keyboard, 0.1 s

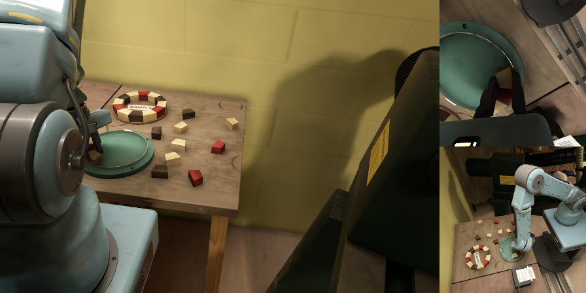R -276 471 595, 21 96 -16, -59 0 -81, 24. Camera 513, 5 58 81, 100 -8 0

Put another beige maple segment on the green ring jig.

> z11
